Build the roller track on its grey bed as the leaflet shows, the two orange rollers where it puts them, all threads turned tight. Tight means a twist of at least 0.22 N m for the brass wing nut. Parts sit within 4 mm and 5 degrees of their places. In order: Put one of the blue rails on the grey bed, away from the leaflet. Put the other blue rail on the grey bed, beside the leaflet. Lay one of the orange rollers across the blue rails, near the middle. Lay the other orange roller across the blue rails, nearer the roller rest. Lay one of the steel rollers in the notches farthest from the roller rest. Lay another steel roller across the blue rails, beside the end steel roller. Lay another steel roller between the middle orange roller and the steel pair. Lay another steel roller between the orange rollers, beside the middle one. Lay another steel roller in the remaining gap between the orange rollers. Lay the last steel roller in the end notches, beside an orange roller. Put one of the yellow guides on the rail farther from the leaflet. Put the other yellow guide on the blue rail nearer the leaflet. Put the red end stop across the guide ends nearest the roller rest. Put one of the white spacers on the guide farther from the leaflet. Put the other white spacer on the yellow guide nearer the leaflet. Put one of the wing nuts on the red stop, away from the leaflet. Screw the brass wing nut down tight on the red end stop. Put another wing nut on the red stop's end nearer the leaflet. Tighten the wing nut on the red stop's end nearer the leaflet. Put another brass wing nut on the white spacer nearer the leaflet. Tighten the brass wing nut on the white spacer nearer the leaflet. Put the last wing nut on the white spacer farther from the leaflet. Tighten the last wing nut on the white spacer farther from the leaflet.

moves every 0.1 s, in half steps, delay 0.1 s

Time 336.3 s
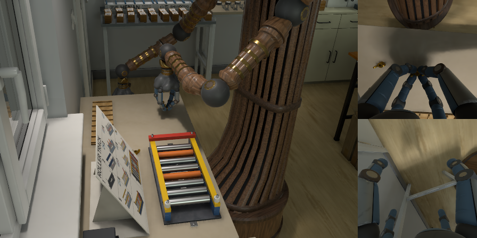C531 R426803760500600500554500416195t500390679i609500679m500609679r391500679e511683795 L493734662499600500586501449012t500515678i516500678m500483678r484501679e540668571

L539460407e553482424
L539464412e552480430
L532470427
L523478447
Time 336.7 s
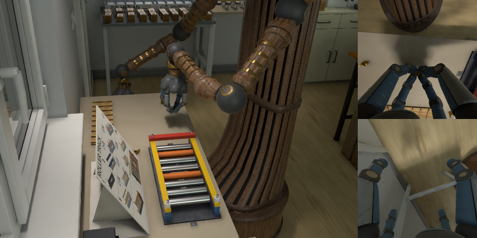C531 R426803760500600500554500416195t500390679i609500679m500609679r391500679e511683795 L501726643499600501586501449012t500515678i516500678m500483678r484501679e552664554

L514488469
L508494481
L512494473
L520490454
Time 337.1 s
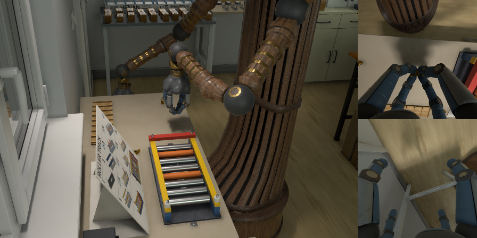C531 R426803760500600500554500416195t500390679i609500679m500609679r391500679e511683795 L503724636500600500586500449012t500515678i516500678m500483678r484501679e558662548

L529486430r515498492e553480451
L537482411e570472441
L541480403e582470439
L542480400e587470443
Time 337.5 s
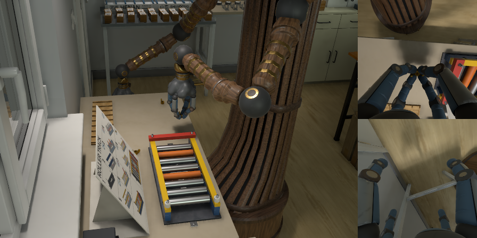C531 R426803760500600500554500416195t500390679i609500679m500609679r391500679e511683795 L510721620500600500586500449012t500515678i516500678m500483678r484500679e570658538

L540482404e585468450
L536486412e579468459
L529490430
L523494447
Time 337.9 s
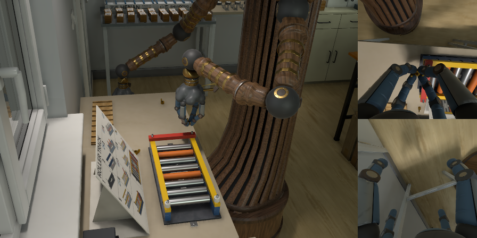C531 R426803760500600500554500416195t500390679i609500679m500609679r391500679e511683795 L518717598500600501586501449012t500515678i516500678m500483678r484500679e593651525

L518498461
L512502470
L508506484
L504506495
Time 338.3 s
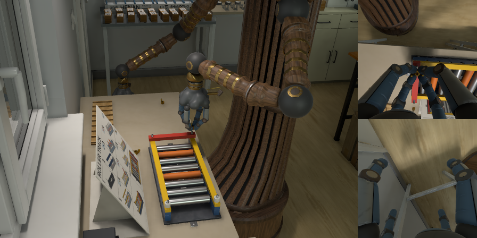C531 R426803760500600500554500416195t500390679i609500679m500609679r391500679e511683795 L521718592500600500586500449012t500515678i516500678m500483678r484500679e600649524

L503504500
L503502500
hold
hold
L503500500
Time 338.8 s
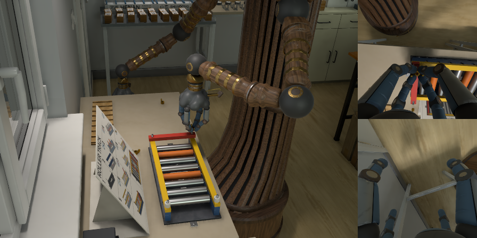C531 R426803760500600500554500416195t500390679i609500679m500609679r391500679e511683795 L521718592500600500586500449012t500515678i516500678m500483678r484500679e600649524

L502502503
L502506503t500492496i486499492m501514493r515498491
L502508503500500503500
L502508503
L503508500
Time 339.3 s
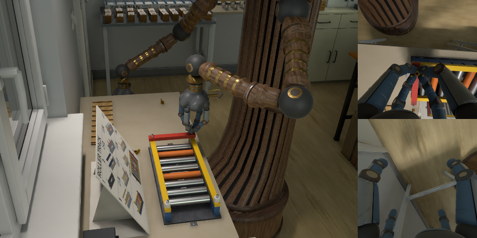C531 R426803760500600500554500416195t500390679i609500679m500609679r391500679e511683795 L521720593499600500586501449013t500515678i516500678m500483679r484500678e600650524

L502508499
L502508499
L504508499
L504508499
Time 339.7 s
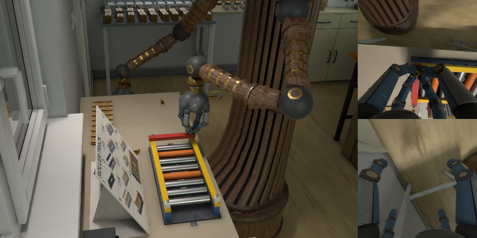C531 R426803760500600500554500416195t500390679i609500679m500609679r391500679e511683795 L521722593499600500586501449013t500515678i516500679m500483679r484500678e600651525

L502506499
L502506499
L503498498
hold
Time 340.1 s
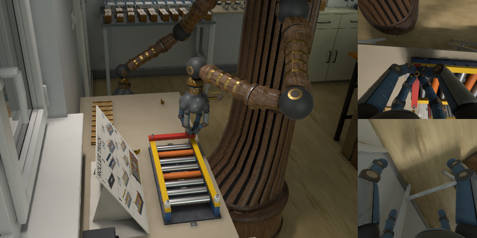C531 R426803760500600500554500416195t500390679i609500679m500609679r391500679e511683795 L521722593499600500586501449012t500515678i516500678m500483679r485499678e600651525

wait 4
Lt500496498i492500496m500508496r507500496
Lt500501500i499500500m500501500r501500500
Li501500500m500499500r499500500
Lt500502500i501500500m500498500r499500500
Li502500499m500498499r498500499
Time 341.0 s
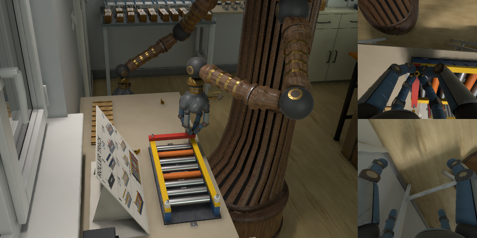C531 R426803760500600500554500416195t500390679i609500679m500609679r391500679e511683795 L521722593499600500586501449016t500517678i518500679m501481679r483499679e600651525

Lt500503499i502500499m500498499r497500499
L503500500t500509500i509500499m500492499r491500500
Lt500514501i514500500m500487500r486500501
Lt500515501i515500501m500486501r485500501
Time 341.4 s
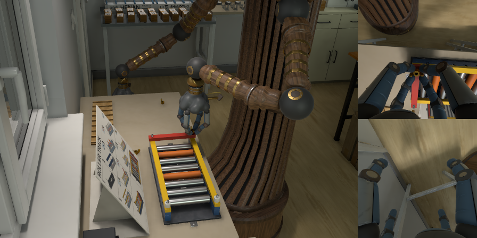C531 R426803760500600500554500416195t500390679i609500679m500609679r391500679e511683795 L521722593499600500586501449027t500523678i523500678m501476678r478499678e600651525

Li510500501
hold
hold
L495498504m499500500
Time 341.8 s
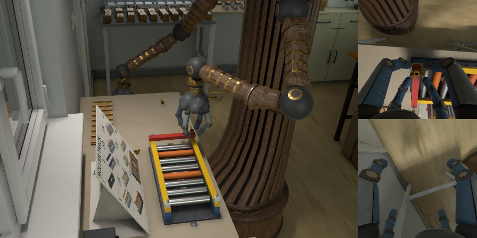C531 R426803760500600500554500416195t500390679i609500679m500609679r391500679e511683795 L521722593499600500586501449051t500535679i536500679m501464679r465499679e600651525

L486496511
L471496505500500497500
L456498489500498497500
L449500489500494500500
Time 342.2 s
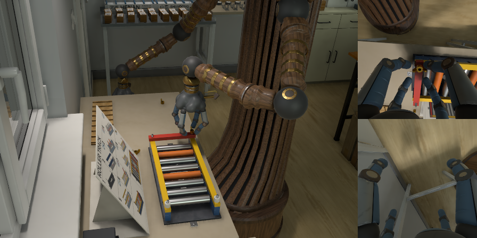C531 R426803760500600500554500416195t500390679i609500679m500609679r391500679e511683795 L516722594501600500586500449052t500536679i536500679m500464679r465499679e596652525

L450500513
L470498540500496503500
L503498553500494503500t500497499
L533500543501494502500
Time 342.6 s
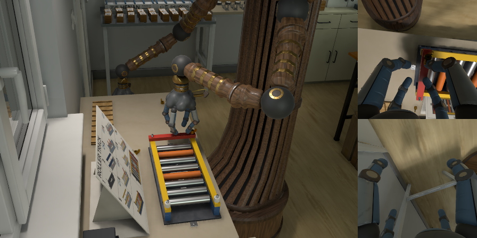C531 R426803760500600500554500416195t500390679i609500679m500609679r391500679e511683795 L508722599500600500589500453052t500537679i536500679m500464679r465499679e585654529

L556500517500496500500t500498499e531506494
L558500483500494500500e551496484
L540502454500494500500t500503501e560490479
L506502442500494500500t500505502e539488485
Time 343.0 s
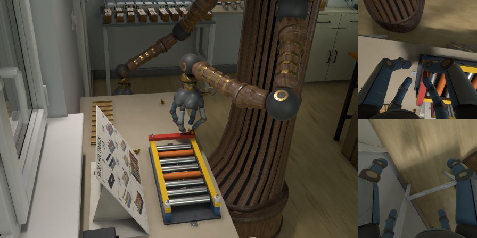C531 R426803760500600500554500416195t500390679i609500679m500609679r391500679e511683795 L517722598500600500590500457048t500532677i536500679m500464679r465499679e594654527

L468502449500494500500t500505502e502488493
L450500478
L448500515500496500500
L470500543500494500500
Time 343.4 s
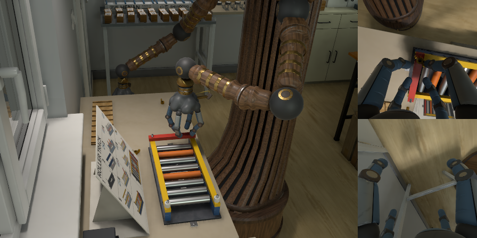C531 R426803760500600500554500416195t500390679i609500679m500609679r391500679e511683795 L510722592500600500591500460055t500539680i536500679m500464679r465499679e593653527

L504498555t500497500
L536498543500496503500t500496499
L559500518500494503500
L558500483501494502500
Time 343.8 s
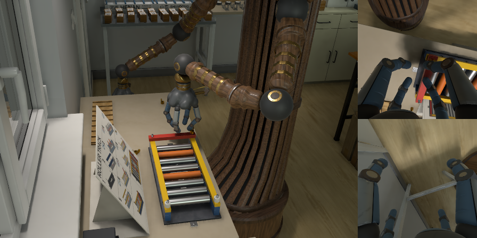C531 R426803760500600500554500416195t500390679i609500679m500609679r391500679e511683795 L511722601500600500593500463049t500533678i536500679m500464679r465499679e586656530

L539502452500494500500e557486479
L505502441500494500500t500504501
L468502449500494500500t500503501
L450500478500496500500t500502501
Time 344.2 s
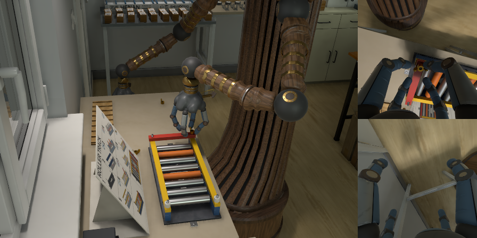C531 R426803760500600500554500416195t500390679i609500679m500609679r391500679e511683795 L515723592500600500594500467052t500536679i536500679m500464679r465499679e597655527

L449498516500496500500
L470498543500496500500t500498499
L504498555498494501500t500496499
L536500543498494501500t500496499
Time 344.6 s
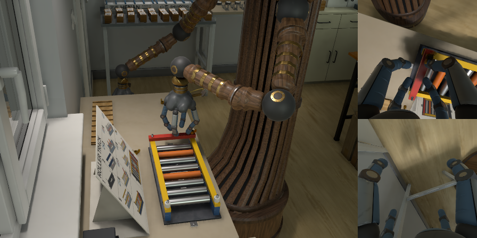C531 R426803760500600500554500416195t500390679i609500679m500609679r391500679e511683795 L507723596501600500595499470054t500538680i536500679m500464679r465499679e588656529

L559500518501494502500t500498499e534506494
L558500483501494502500e556498485
L539502452500494500500e558490480
L506502442t500505502
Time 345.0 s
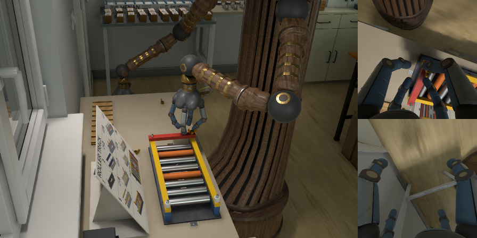C531 R426803760500600500554500416195t500390679i609500679m500609679r391500679e511683795 L516723598500600500597500474048t500532677i536500679m500464679r465499679e593657529

L470502448500496500500
L450500478500494500500t500502501
L451500515500494500500
L472498542t500497499
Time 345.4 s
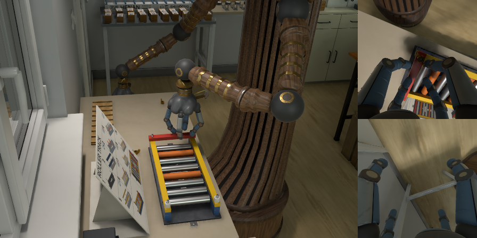C531 R426803760500600500554500416195t500390679i609500679m500609679r391500679e511683795 L508723591501600500598500479055t500540680i536500679m500464679r465499679e591656529

L504498555498496501500
L534498544500494503500t500496499
L560500519501494502500t500498499
L558502483500494500500e555498486
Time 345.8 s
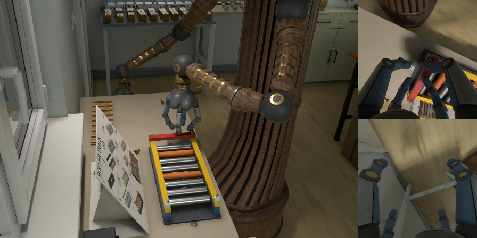C531 R426803760500600500554500416195t500390679i609500679m500609679r391500679e511683795 L510723599500600500598500481048t500532678i536500679m500464679r465499679e588659531

L539502452500494500500t500504501e555486480
L506500442500494500500t500505502
L471500452500494500500
L460500478500504500500
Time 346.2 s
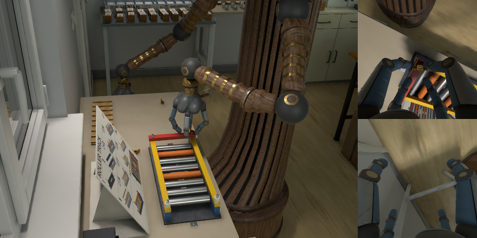C531 R426803760500600500554500416195t500390679i609500679m500609679r391500679e511683795 L514723590500600500599500486054t500538680i536500679m500464679r465499679e598657528

L474500502500520500500
L487498515500532500500
L493498518500534503500t500494498
L496498521500534503500t500492497
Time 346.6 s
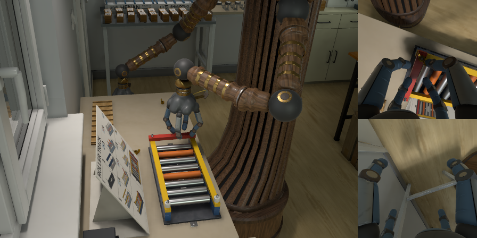C531 R426803760500600500554500416195t500390679i609500679m500609679r391500679e511683795 L510723591501600500595499470058t500542681i536500679m500465679r465499679e593655528

L497498522501534502500t500491497
L498500524500534500500t500490496
L500500526500534500500t500488496e473482498
L502498529501534502500t500487495e476480495
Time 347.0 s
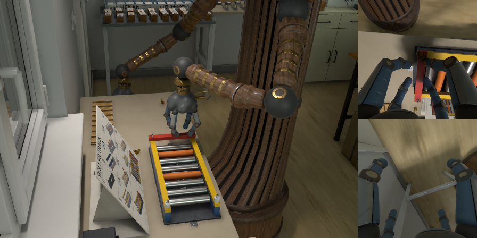C531 R426803759500600500554500416195t500390679i609500679m500609679r391500679e511683795 L509723595501600499583499444058t500543681i536500679m500465679r465499679e587651527

L505498529503534500500t500485495
L509498531503534500500t500484495
L513498533503534500500t500481494
L512498531503526500500t500479493
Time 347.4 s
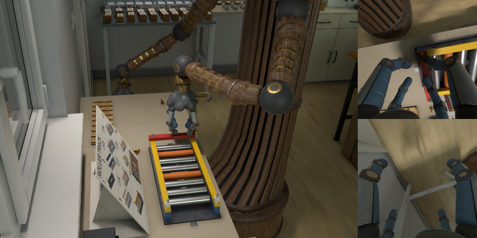C531 R426803759500600500554500416195t500390679i609500679m500609679r391500679e511683795 L510723598500600499568499427060t500544681i536500679m500465679r465499679e584647526

L510500525504512502500t500478492
Lt500476491
L506500521t500474490
Lt500474489
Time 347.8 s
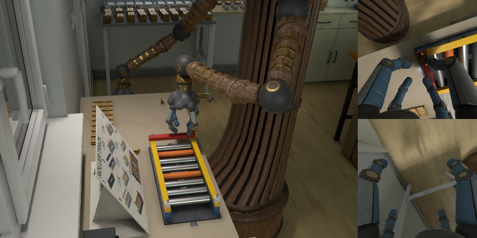C531 R426803759500600500554500416195t500390679i609500679m500609679r391500679e511683795 L510723599500600498561499420059t500544681i536500679m500465679r465499679e583646526

Lt500473489
Lt500473488
L504498515t500473488
L502498506t500472487
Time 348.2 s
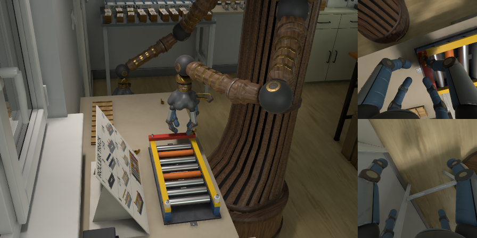C531 R426803759500600500554500416195t500390679i609500679m500609679r391500679e511683795 L510723599500600499561499420057t500541680i536500679m500465679r465499679e583646526

L500496497t500472487
L501492489
L503484485
L509476485t500497499
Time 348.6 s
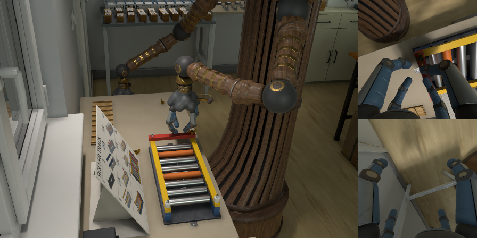C531 R426803760500600500554500416195t500390679i609500679m500609679r391500679e511683795 L510722596500600500561500421032t500516669i536500679m500465679r465499679e586645525

L505474494500498500500t500517509
L500476513500496500500t500521510
L493482540500494500500t500516507
L485488569500490500500e435512527
